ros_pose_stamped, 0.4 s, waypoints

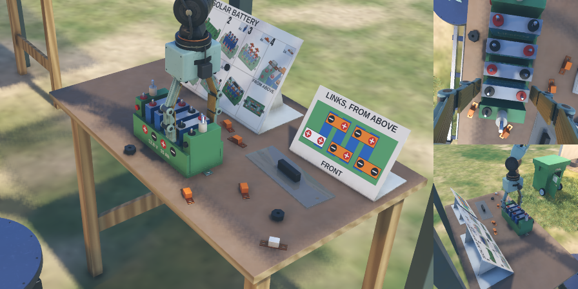R 520 -569 909, -1 0 -100, 100 0 -1, 120. Base. Camera -320 -1713 1787, 53 65 -55, 79 -61 3
pose: {position: {x: 0.5204, y: -0.5689, z: 0.9086}, orientation: {x: -0.707, y: -0.707, z: 0.001, w: 0.003}}
gripper: {position: 0.1204}
base: {forward: 0.0000, left: 0.0000, turn_left: 0.000}

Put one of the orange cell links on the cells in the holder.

pose: {position: {x: 0.5217, y: -0.5778, z: 0.9879}, orientation: {x: -0.725, y: -0.689, z: 0.003, w: 0.004}}
gripper: {position: 0.0803}
